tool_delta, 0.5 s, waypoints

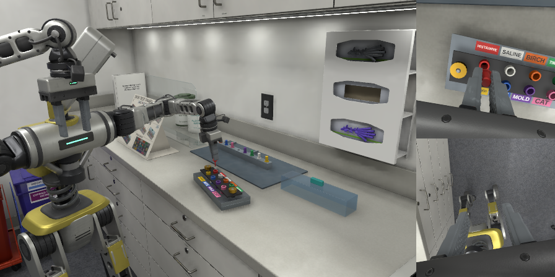R -314 204 740, 0 100 0, -63 0 -78, 47. L 9 489 1274, 14 99 6, 38 0 -93, 11. Base. Camera 610, -1 31 95, 100 4 0

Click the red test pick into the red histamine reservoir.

R500500500 L498500509500500500489 B500500500
